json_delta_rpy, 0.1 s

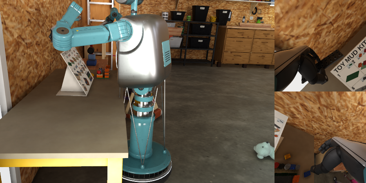R 499 -329 1038, 1 0 -100, 100 -9 1, 59, tips 15 10 125, 21 84 125, 4 83 125. L 455 274 1042, 0 0 -100, -94 -34 0, 17, tips 16 -24 107, 17 -66 108, 6 -45 63. Base. Camera -461 1430 1223, 32 -90 -31, -94 -35 5

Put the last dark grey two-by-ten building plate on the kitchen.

{"left": {"grip": 0.02}, "base": {"forward": 1.6, "left": -3.4, "turn_left": 0.0}}
